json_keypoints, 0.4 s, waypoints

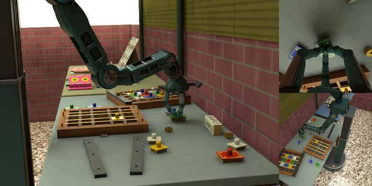R 528 172 41, 0 0 -100, -79 -62 0, 13, tips 0 -15 152, 14 8 152, -12 7 151. Base. Camera 104 -1409 438, 16 97 -19, 98 -17 -3
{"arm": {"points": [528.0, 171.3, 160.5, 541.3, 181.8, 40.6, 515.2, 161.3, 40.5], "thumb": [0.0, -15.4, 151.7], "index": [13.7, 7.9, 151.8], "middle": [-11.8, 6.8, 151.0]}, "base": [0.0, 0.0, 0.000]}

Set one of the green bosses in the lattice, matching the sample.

{"arm": {"points": [510.9, 173.0, 212.7, 518.8, 180.1, 92.7, 503.9, 166.8, 92.6], "thumb": [0.0, -9.1, 148.7], "index": [6.0, 3.1, 147.7], "middle": [-6.0, 3.0, 147.6]}, "base": [-0.1, 0.0, 0.000]}
